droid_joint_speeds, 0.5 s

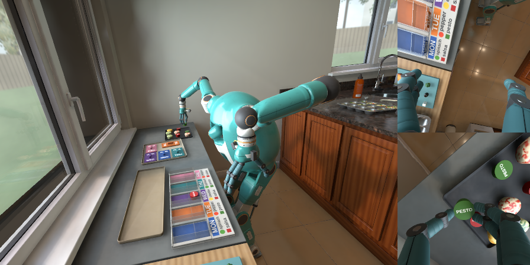R joints 87 133 -116 78 133 -59 -99, 145 -747 77, 3 2 -100, 71 70 4, 33, tips 0 -26 145, 12 26 146, -12 23 146. L joints 90 143 -73 130 -66 78 -168, 252 483 192, -1 2 -100, -100 -5 1, 126, tips 0 83 141, 12 -82 142, -12 -82 142. Torso joints 411. Base. Camera 582 982 604, -29 -89 -34, -93 34 -9

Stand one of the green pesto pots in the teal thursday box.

[-0.35, 0.22, 0.66, 0.97, -0.39, 0.16, 0.96, 0.85, 0.000, 0.000, 0.000, 0.000, 0.000, 0.000, 0.000, 0.000, 0.000, 0.00, 0.00, 0.00, 0.00, 0.00, 0.00, 0.00, 0.00, 0.000, 0.000, 0.000, 0.000, 0.000, 0.000, 0.000, 0.000, 0.000, 0.000, 0.000, 0.000, 0.000]
